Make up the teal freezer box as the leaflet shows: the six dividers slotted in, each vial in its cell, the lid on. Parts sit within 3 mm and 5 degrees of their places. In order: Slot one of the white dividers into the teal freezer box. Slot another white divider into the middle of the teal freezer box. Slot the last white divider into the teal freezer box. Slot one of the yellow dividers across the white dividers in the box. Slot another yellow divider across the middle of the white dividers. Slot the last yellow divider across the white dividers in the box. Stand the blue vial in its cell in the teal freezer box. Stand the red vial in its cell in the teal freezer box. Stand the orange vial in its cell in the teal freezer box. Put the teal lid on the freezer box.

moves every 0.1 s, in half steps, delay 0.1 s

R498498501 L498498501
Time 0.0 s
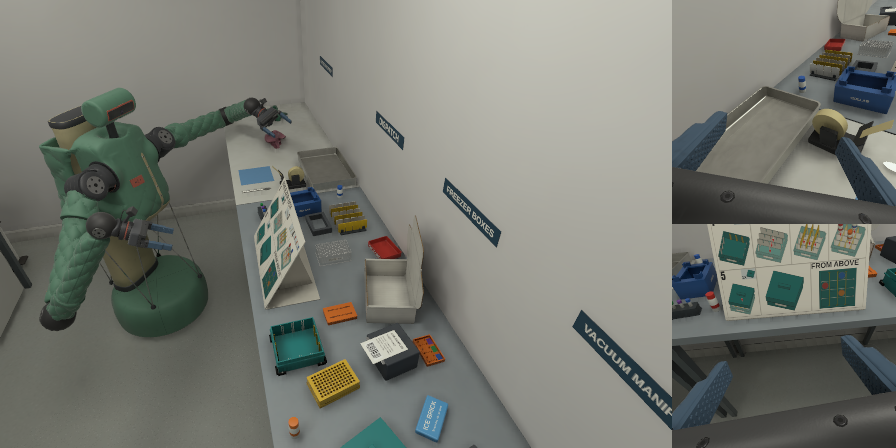C536 R359714525588543521530487405110e236791509 L435701734576535445435534432110e329731861

E498510
E494534
E490564
L496496501 E487584
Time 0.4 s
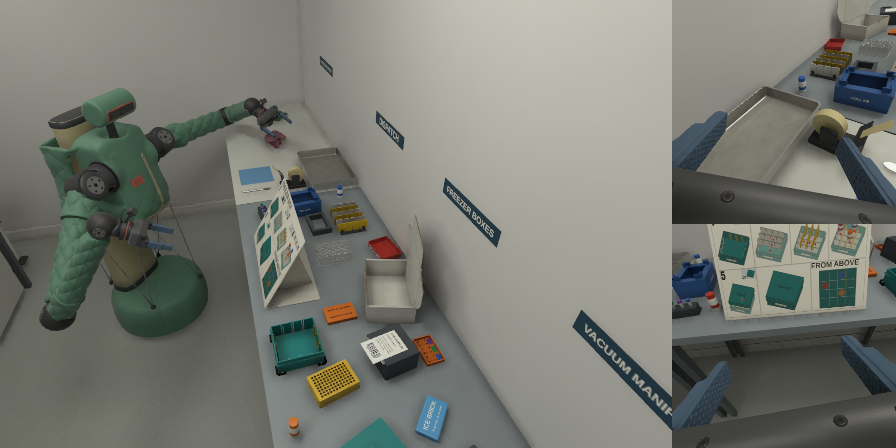C536 R359714525588543521530487405110e236791509 L435701734576535445435534432110e330731860

E487584
E490561
hold
hold
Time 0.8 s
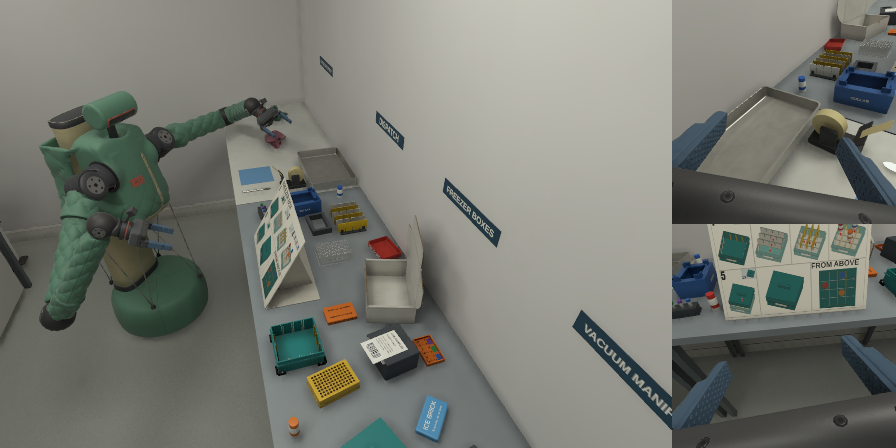C536 R359714525588543521530487405110e236791509 L435701734576535445435534432110e330731860

hold
hold
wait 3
R497494499 L496494501
R497486499e503490501 L496488501e509502494
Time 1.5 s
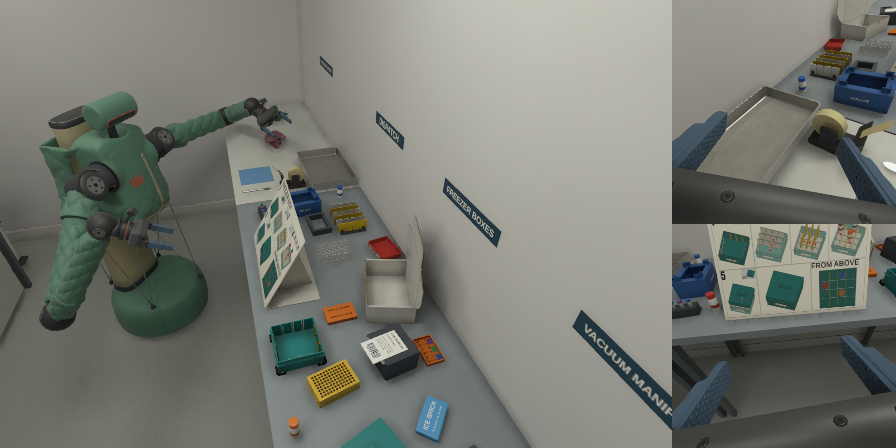C536 R359714525588543521530487405110e236791509 L435701734576535445435534432110e330731860

R498478501e503480501 L498478501e509490494
R496468501e503470501 L498468501e509478494
R496462501e503464501 L496460501e510476494
R497450499e504454499 L496450501e512470493
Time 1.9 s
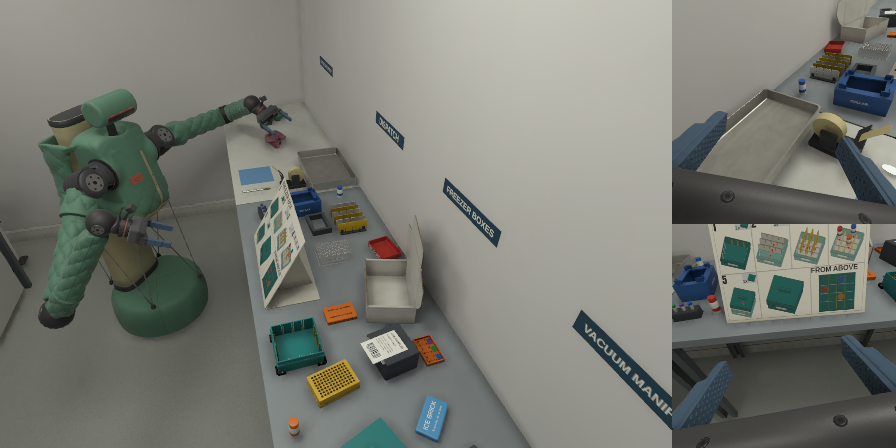C536 R359711525588543521530487405110e236788509 L435697734576535445435534432110e329727861

R497444499e505448496 L498444501e515472490
R497444499e507450495 L498444501e517474489
R498452501e506456498 L498452501e513474490
R498456501e503458501 L498454501e512472493
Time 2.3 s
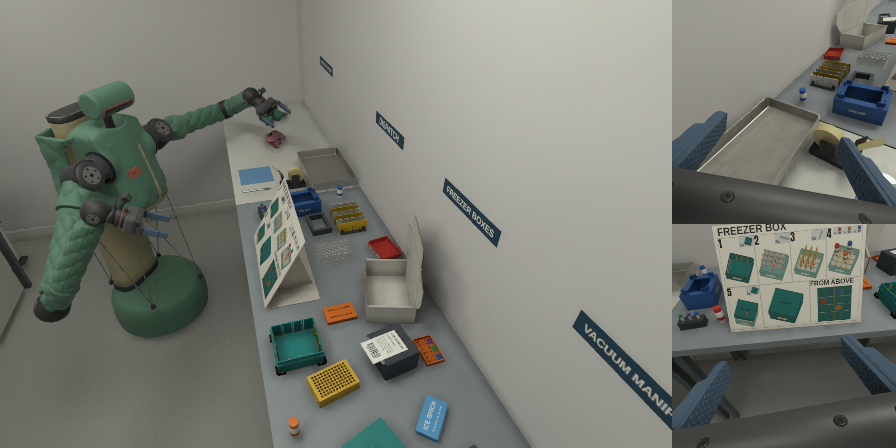C536 R359700525588543521530487405110e237777508 L435686734576535445435534432110e330719860

R498456501e501458502 L496456501e510468494
R497454499e503456501 L496454501e509466494
R497452499e504456500 L496452501e510468494
R497452499e504454499 L498450501e514470492
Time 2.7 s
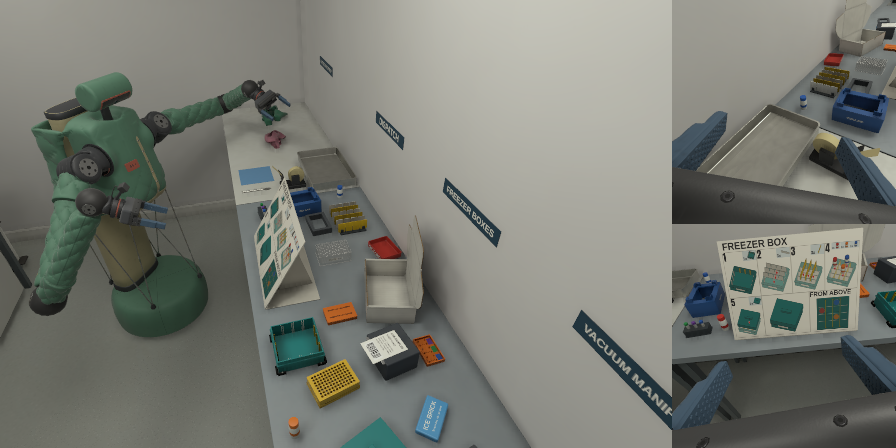C536 R359691525588543521530487405110e237768508 L435677734576535445435534432110e330710860

R498456501e503458501 L498454501e512472493
R498452501e503456501 L498452501e512468493
R496450501e504454500 L496452500e510466494
R496452500e503454501 L496452501e510464494
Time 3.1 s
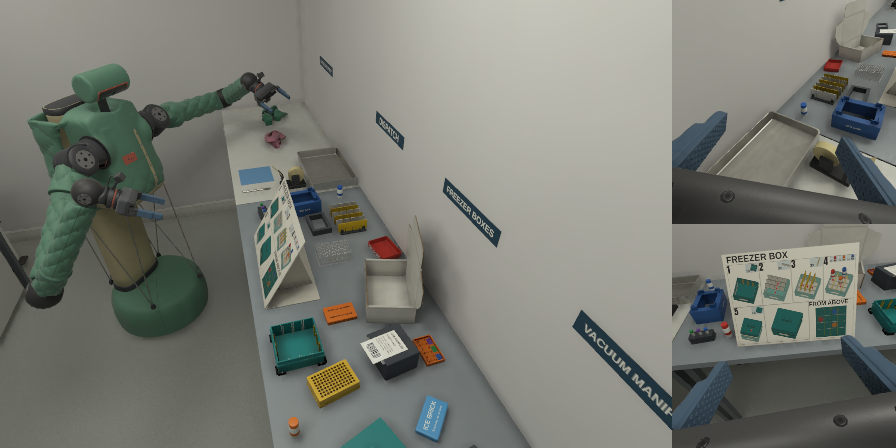C536 R359682525588543521530487405110e237759508 L435668734576535445435534432110e331701860

R496454500e503456501 L496452501e510466494
R498452501e504454500 L496452501e512468493
R498452501e504454499 L496450501e512468493
R498454501e504456500 L498456501e512470493
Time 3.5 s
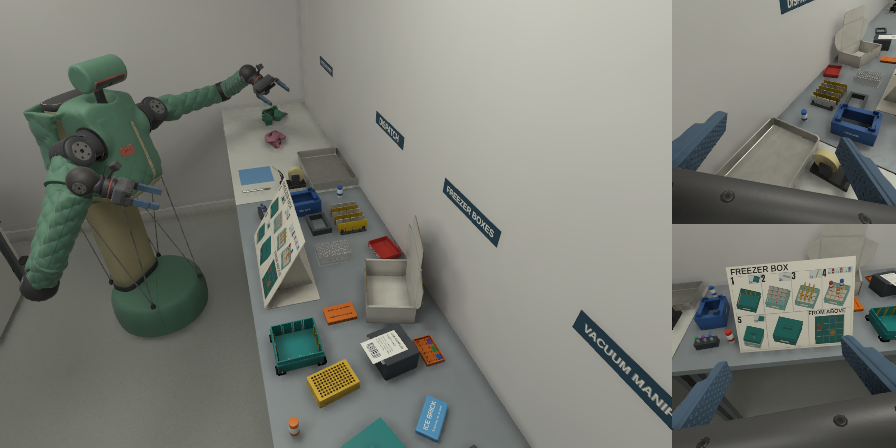C536 R359672525588543521530487405110e237749508 L435658734576535445435534432110e330691860

R497456499e503458501 L498456501e512470493
R497452499e504456500 L496454501e512470493
R497454499e504456500 L496452501e512470493
R496456501e504458500 L496454501e512470493
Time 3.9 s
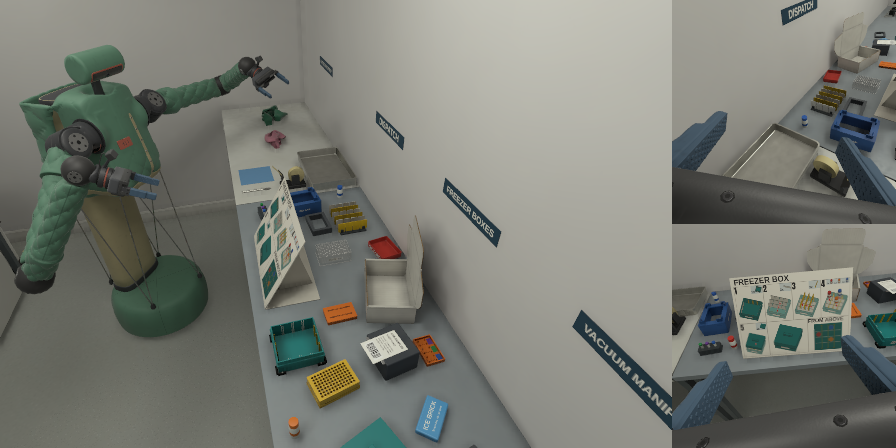C536 R359663525588543521530487405110e237740508 L435649734576535445435534432110e330682860

R496458501e503460501 L496456501e512474493
R498454501e504456500 L496454501e512472493
R497452499e504454500 L496454501e512470493
R497456499e503458501 L496456501e510468494
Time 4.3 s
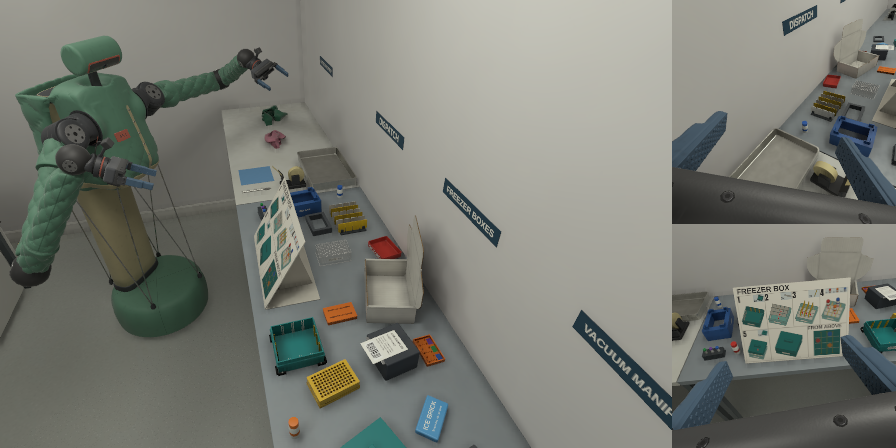C536 R359654525588543521530487405110e237731508 L435640734576535445435534432110e330673860

R496462500e501462504 L498460501e509466494
R496472501e500472506 L498470501e507472495
R498480501e503482503 L496480501e509488494
Le510508494
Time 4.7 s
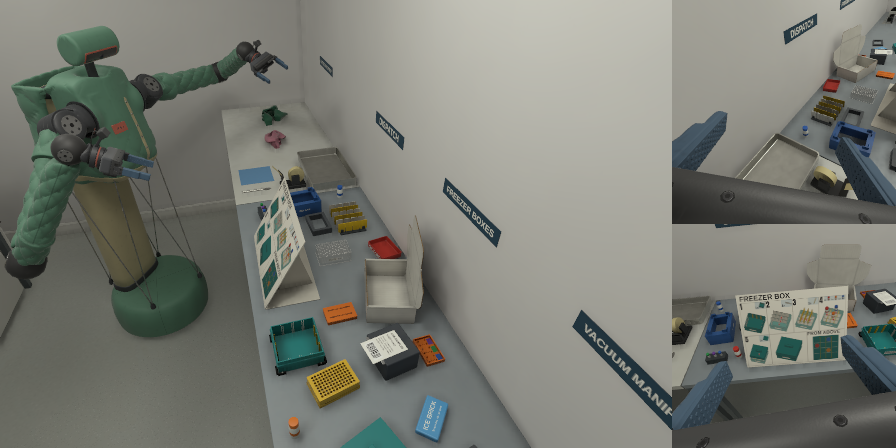C536 R359647525588543521530487405110e236724509 L435633734576535445435534432110e329663861

hold
hold
hold
hold
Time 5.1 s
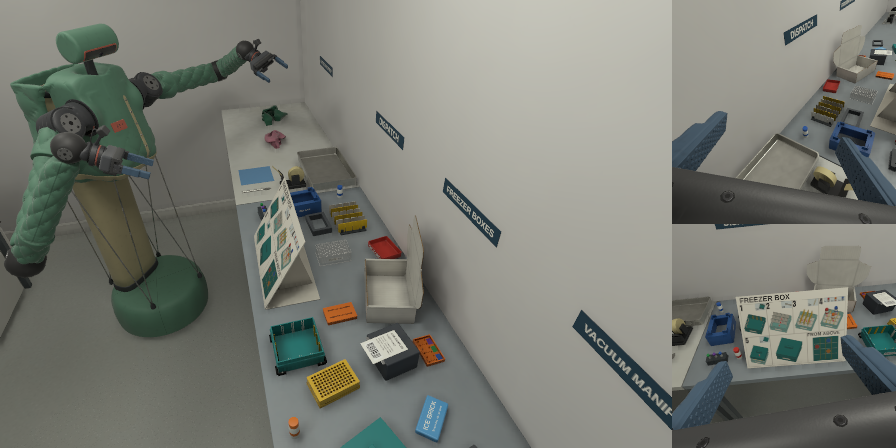C536 R359646525588543521530487405110e236723509 L435632734576535445435534432110e329662861

hold
B501498500
B502493501
B504487503
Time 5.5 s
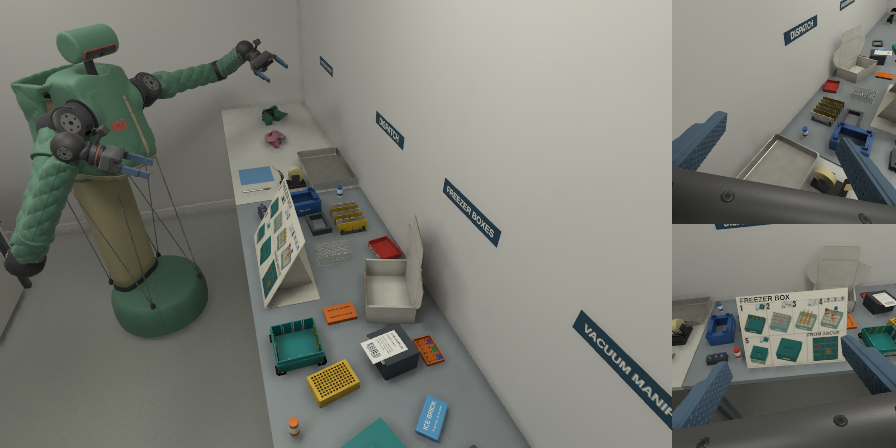C536 R359645525588543521530486405110e236723509 L435632734576535445435534432110e329662861

B507481504
B509475505
B510469506
B512464508
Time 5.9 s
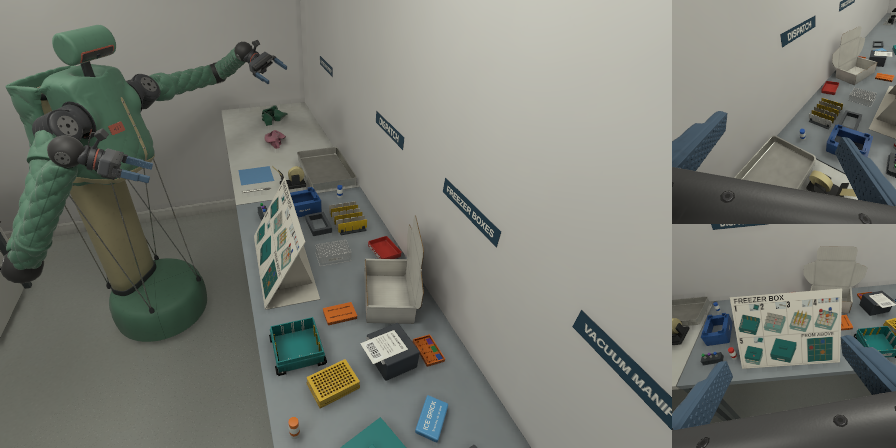C536 R361646518587543522531487406110e238723501 L435632727577535446436534431110e328663853

L495494498 B514460508
B515454509
B517450510
B518446511
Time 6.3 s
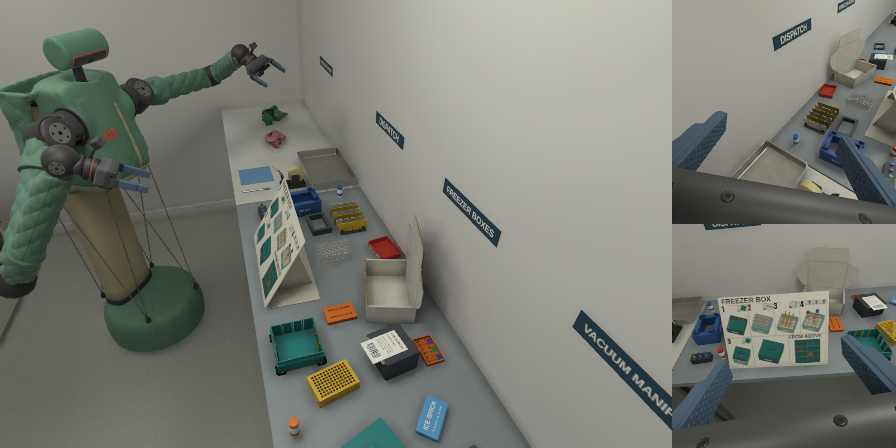C536 R366645503587543524533486407110e243723484 L434632714578535448438534430110e324663838

B520442511
B521439512
B522437513
B523434514
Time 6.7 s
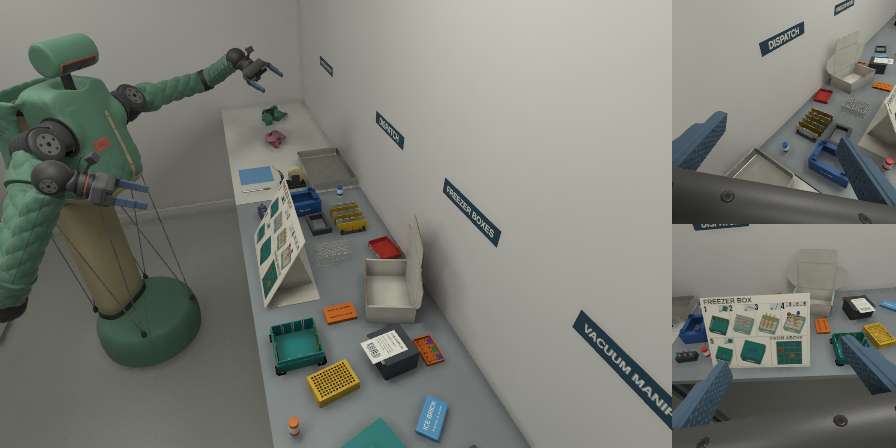C536 R372646482586543527536487408110e250723460 L434632695580535451440534428110e320663817

B523433513
B523432513
B523432514
B524431514
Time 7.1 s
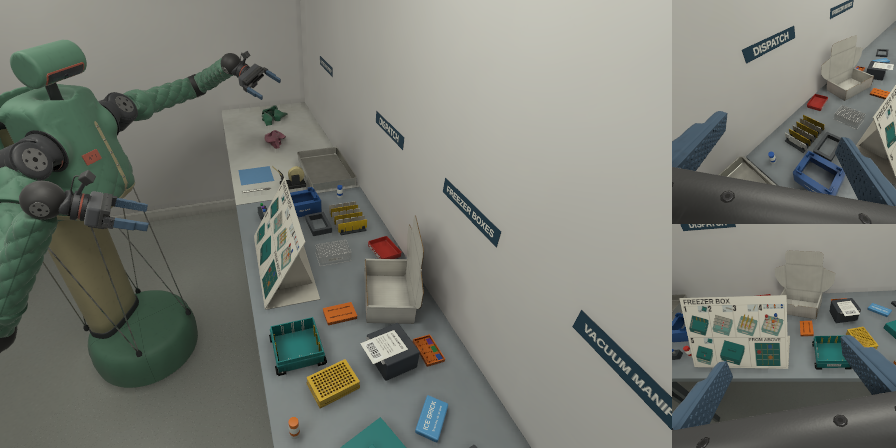C536 R381646458585543531540487409110e259723431 L434632673581535454443534425110e315662791

R496496501 B524430514
B524432514
B523434513
B522437512
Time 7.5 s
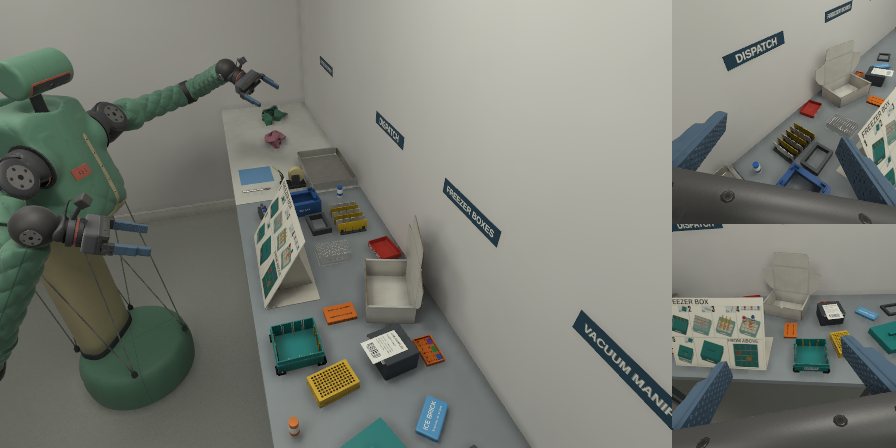C536 R391646433583543534544487411110e271723402 L435632651583535457446534423110e312662764

B521438512
B520441512
B519445511
B518448511
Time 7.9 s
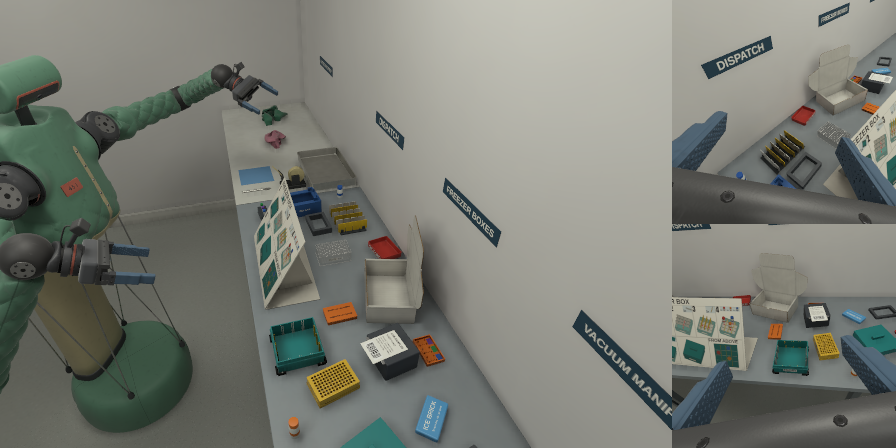C536 R400646412582543537547487413110e281723377 L437632631585535460449534421110e310662739

B516451510
B515455509
B513462508
B512467507
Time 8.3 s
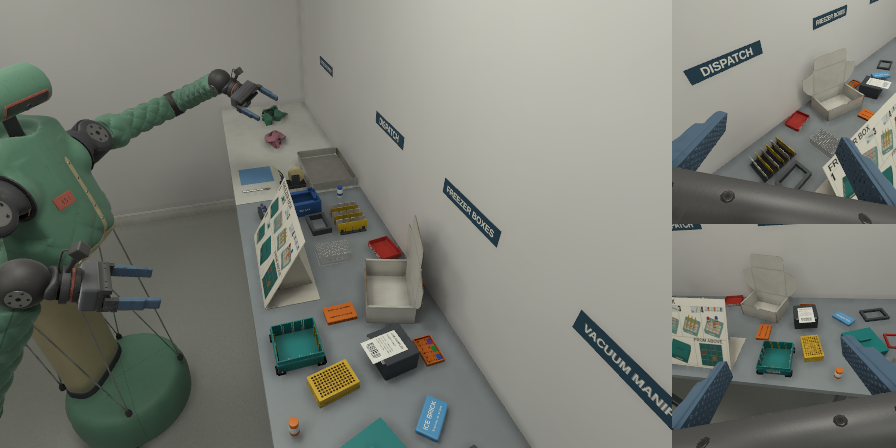C536 R408646396581543540549487414110e291723357 L439632616586535463451534420110e308662720

B509472505
B508477504
B506483504
B504489503
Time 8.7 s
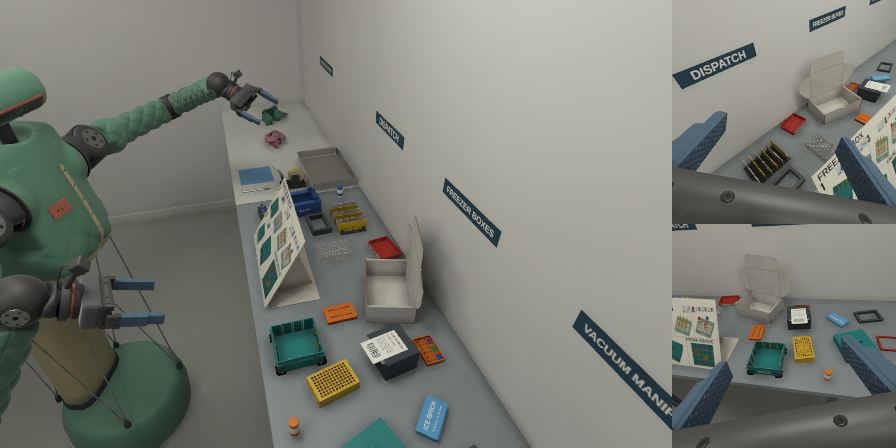C536 R413646387581543541550487415110e297723345 L440632608586535464452534419110e308662709

hold
hold
hold
L505512505500498500460
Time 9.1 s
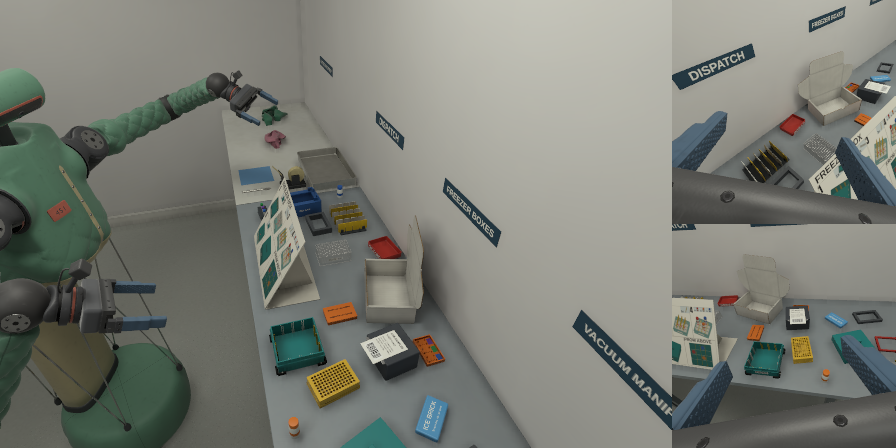C536 R414645386580543541551487415110e298723342 L440632607586535464453534419110e308662706

L519528505498496502460
L536550511497492507460
L549566517495488509460
L555582520495482511460
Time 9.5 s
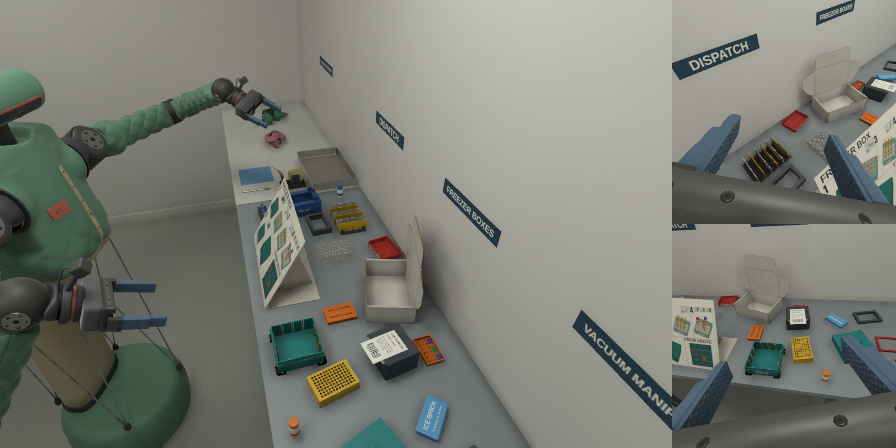C536 R414645386580543541551487415110e298723342 L446639609587538467455532417074e310666705

L558588524494480513460
L560592526492478517470
L560592526492474517500
L560596522493472519500
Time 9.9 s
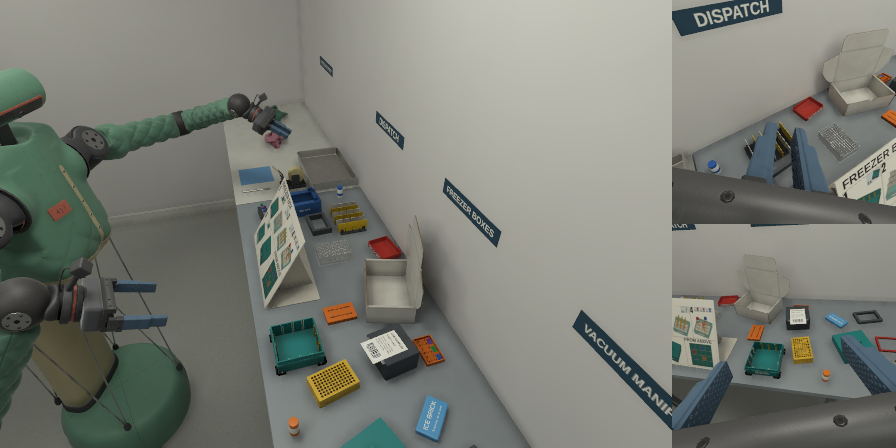C536 R414645386580543541551487415110e298723342 L459658614586545478464523409016e319678701

L558592522493472519500
L558594524491470520500
L558594524491470520500
L556594522491470520500
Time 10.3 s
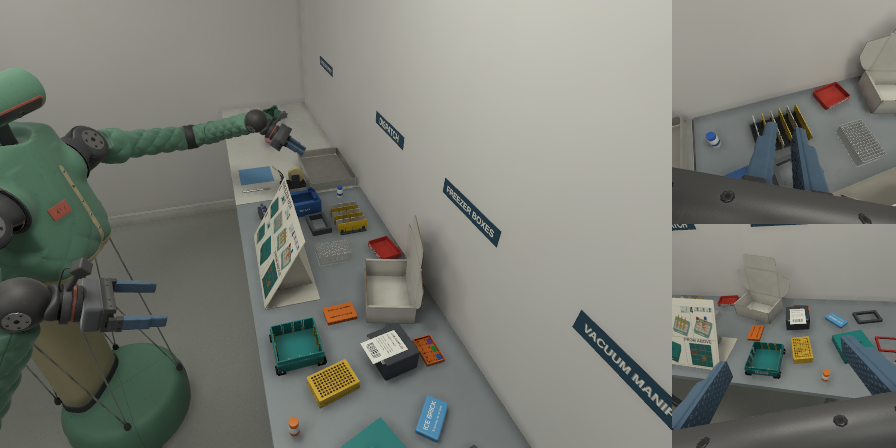C536 R414646386580543541551487415110e298723342 L471678618582556492481513403016e329692693

L556596522493470521500
L556594522493470519500
L555596520491472520500e557544445
L553594521491472520500
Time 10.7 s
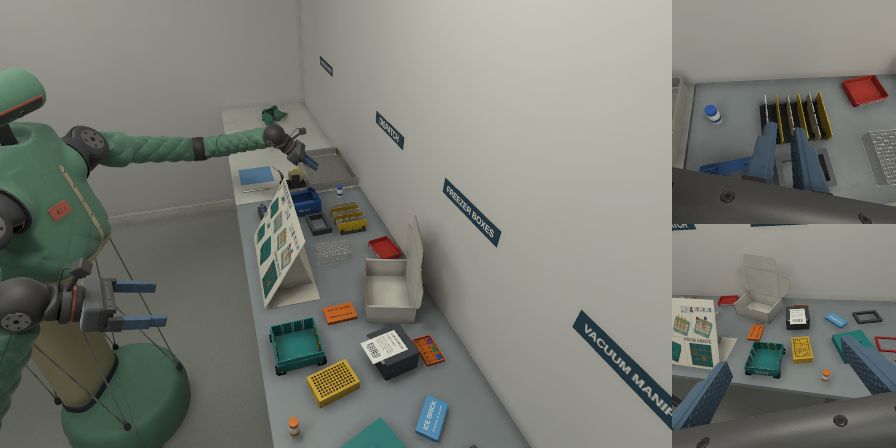C536 R414646386580543541551487415110e298723342 L484699623574567504500506400016e340703683

L553594521492474517500
L553596519494476515500
L551592519494478515500
L547584516496482513500
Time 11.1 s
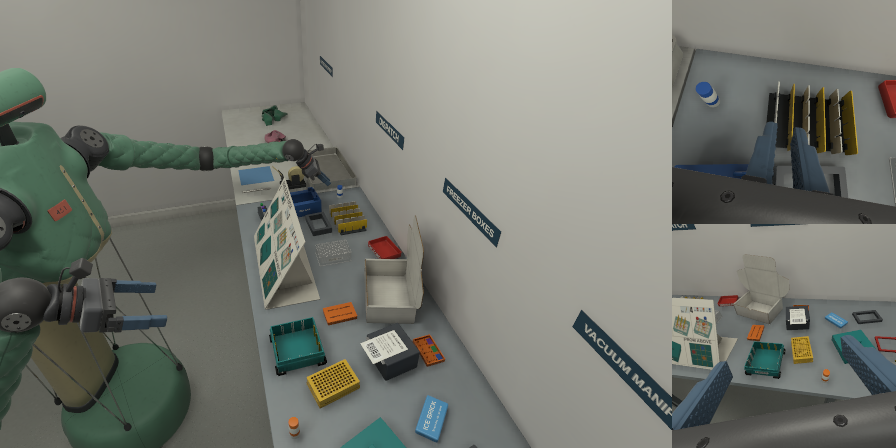C536 R414646386580543541551487415110e298723342 L495719627563577512517501402016e349710673

L542576514497486508500
L530554512497490505500
L519534507498494502500
L507514507
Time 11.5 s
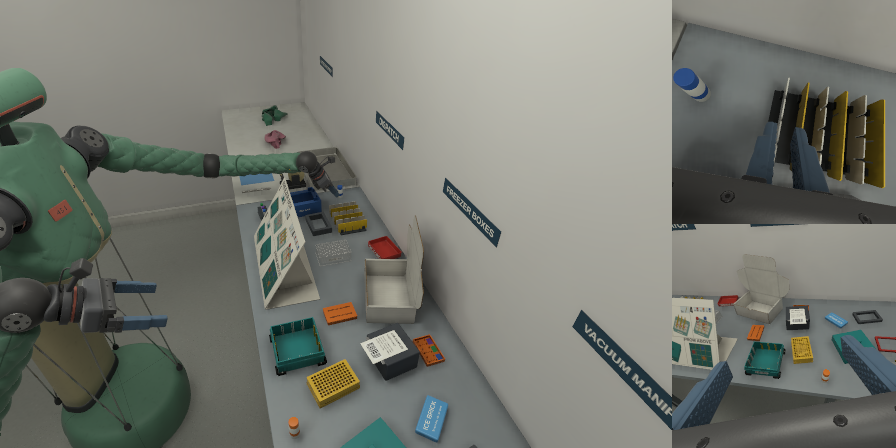C536 R414646386580543541551487415110e298723342 L504734629557581515527500404016e356715665

L500502502500500500500
hold
hold
hold
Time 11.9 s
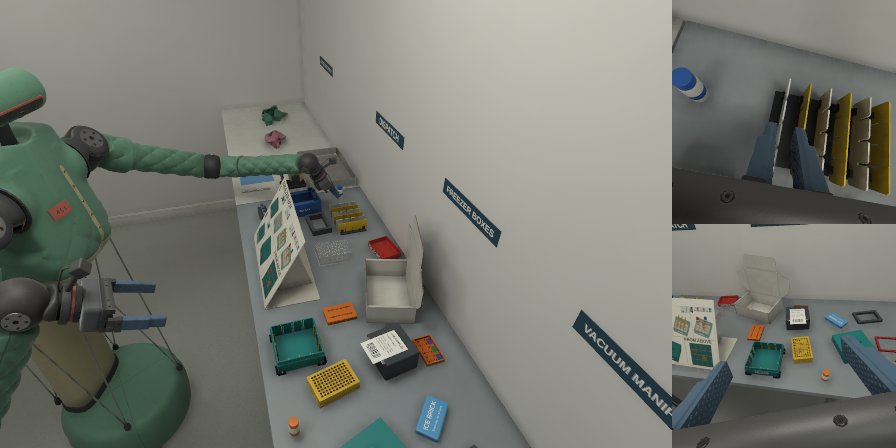C536 R414646386580543541551487415110e298723342 L504735629557581516527500404016e356716664

hold
hold
L496494501
hold
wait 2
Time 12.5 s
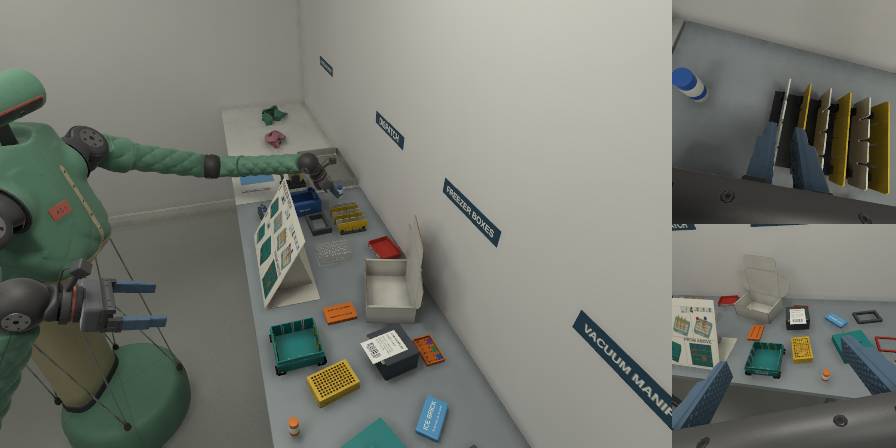C536 R414646386580543541551487415110e298723342 L504735629557581516527500404016e356715664

hold
Le511480505
Le513458518
Le514446524
Le513448520
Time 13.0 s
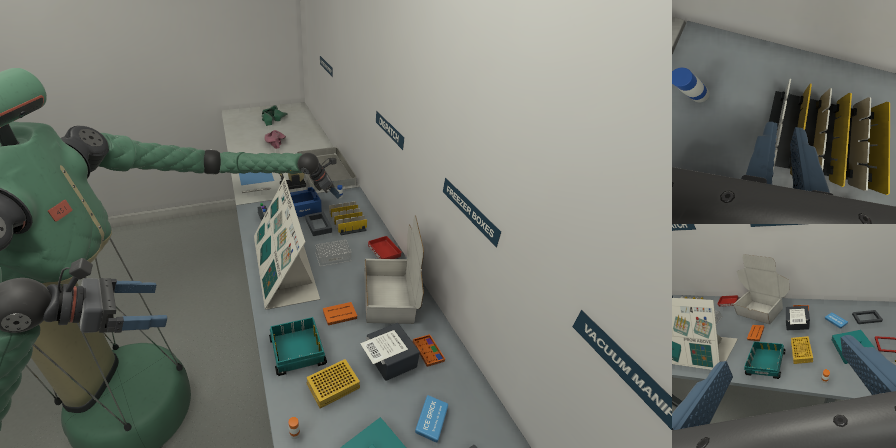C536 R414646386580543541551487415110e298723342 L504735629557581516527500404016e357711667

Le515446518
Le514450514
Le516448512
Le516450510
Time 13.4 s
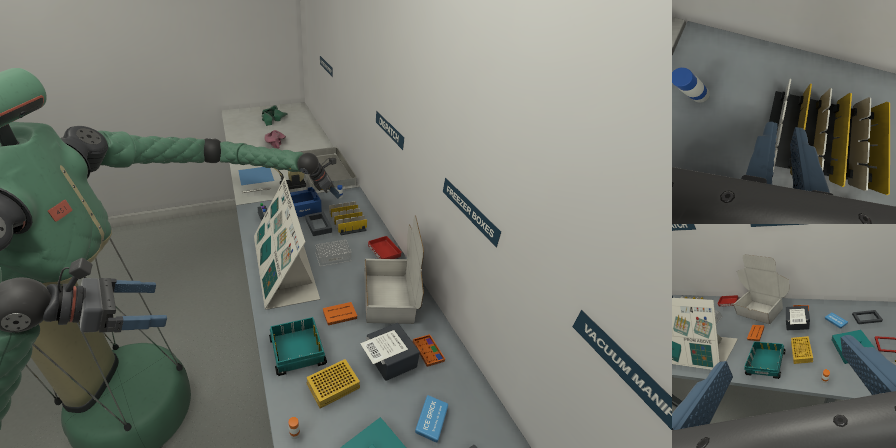C536 R414646386580543541551487415110e298723342 L504735629557581516527500404016e357699673

Le517450508
Le517452506
Le518454501
Le520454499
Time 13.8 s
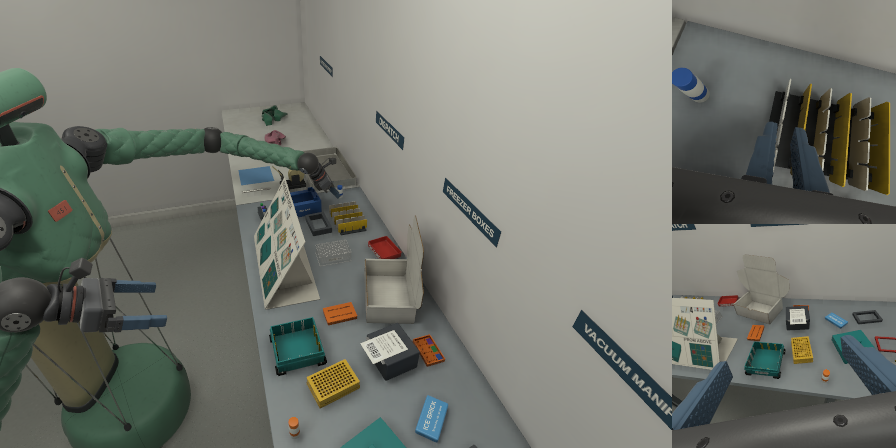C536 R414646386580543541551487415110e298723342 L504735629557581516527500404016e359688676

Le516456500
Le520456497
Le520456495
Le521456493
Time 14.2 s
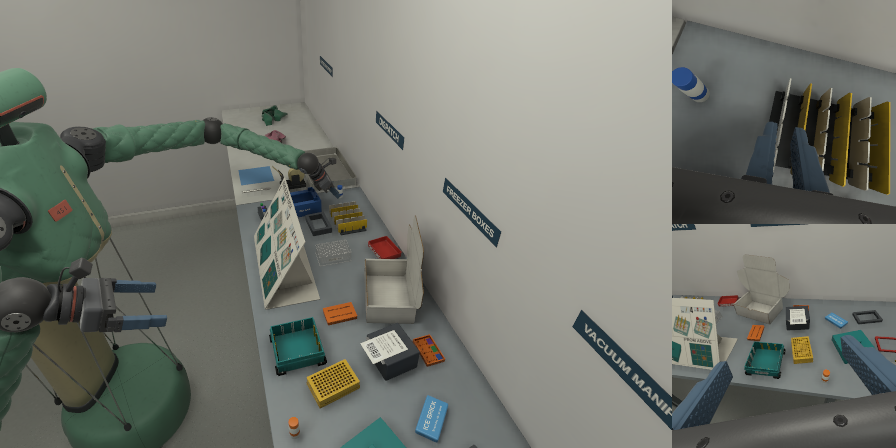C536 R414646386580543541551487415110e298723342 L504735630557581516527500404016e360678678

Le519454493
Le521458491
Le521462489
Le522462487
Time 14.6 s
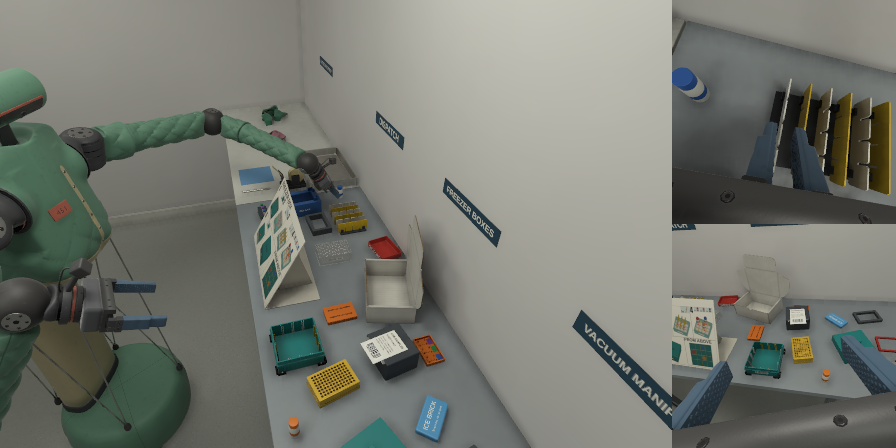C536 R414646386580543541551487415110e298723342 L504735630557581516527500404016e362668679

Le520458487
Le524456484
Le526456482
Le524454482
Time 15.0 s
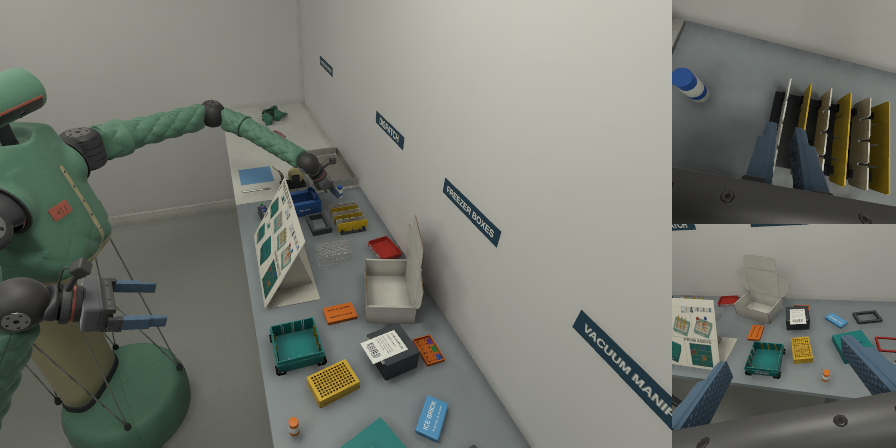C536 R414646386580543541551487415110e298723342 L504735630557581516527500404016e364658678

Re507498503 Le525454478
Le527454476
Le525458476
hold
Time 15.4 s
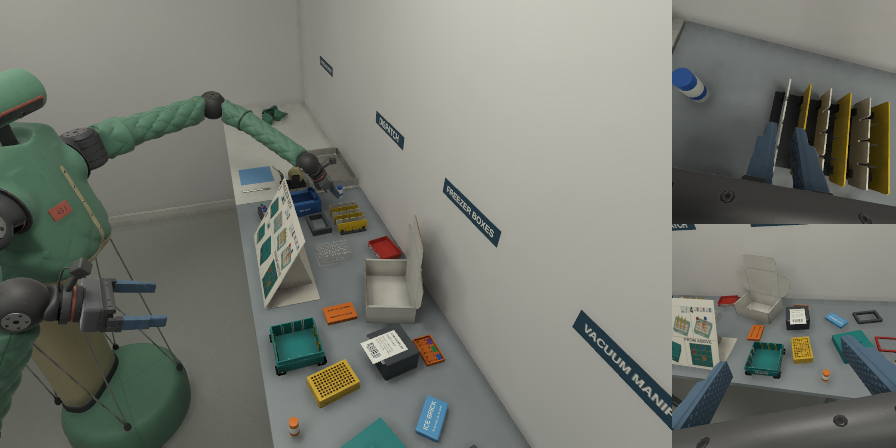C536 R414645386580543541551487415110e298723342 L504735630557581516527500404016e366648677

hold
hold
L509506505
L521516507
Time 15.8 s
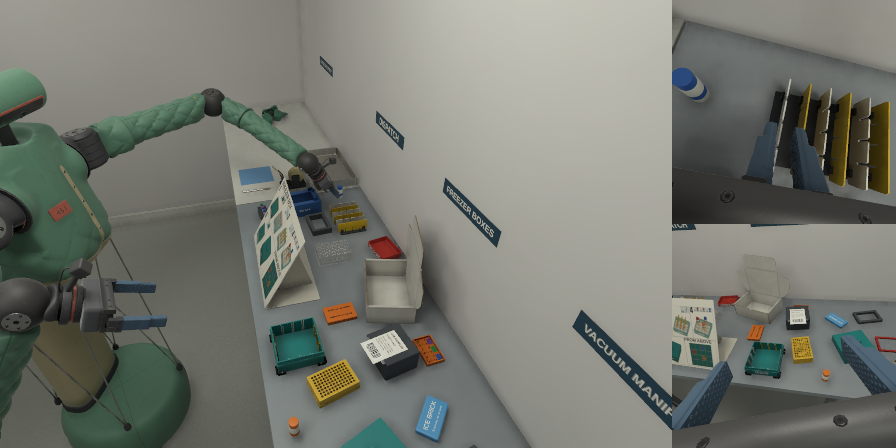C536 R414646386580543541551487415110e298723342 L504735630557581516527500404016e367645676

R498498500 L534528509
L538536511e546520457
L532538510
L521534505
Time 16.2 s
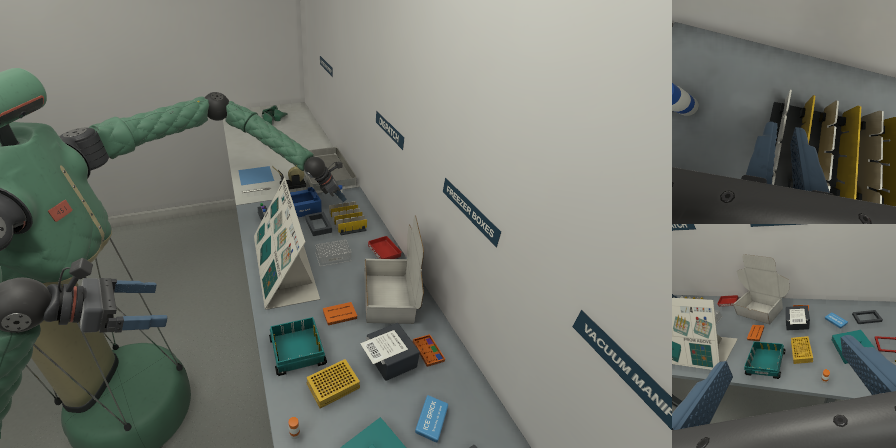C536 R414646386580543541551487415110e298723342 L512742632556581516527500404016e372647671

L511530505
L507524503
L500514502
hold
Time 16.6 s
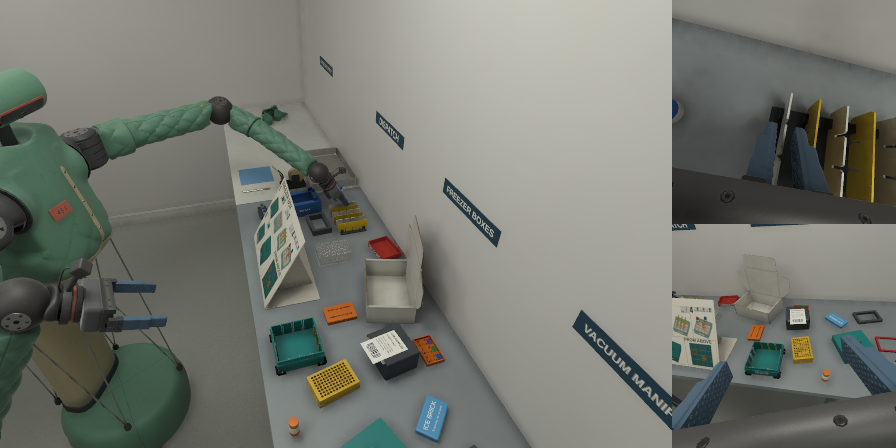C536 R414646386580543541551487415110e298723342 L515748632556581516527500404016e375651668

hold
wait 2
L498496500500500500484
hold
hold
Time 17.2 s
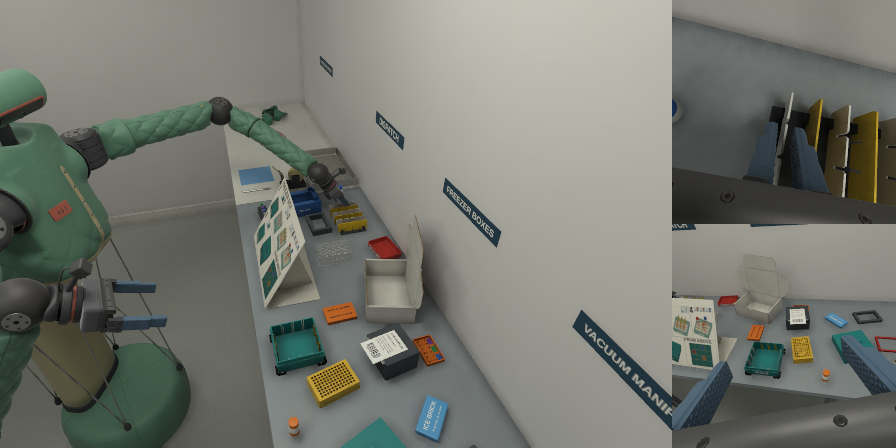C536 R414646386580543541551487415110e298723342 L515748632556581516527500404004e376651668

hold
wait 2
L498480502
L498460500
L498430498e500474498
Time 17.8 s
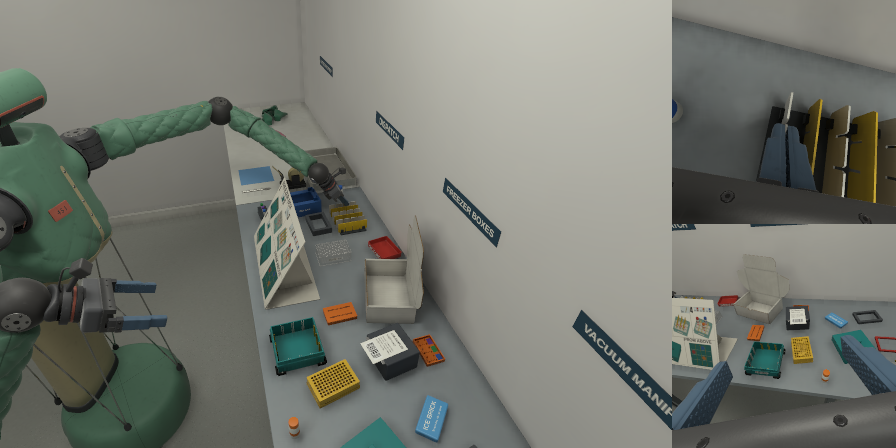C536 R414646386580543541551487415110e298723342 L515748632556581516527500404001e375651668

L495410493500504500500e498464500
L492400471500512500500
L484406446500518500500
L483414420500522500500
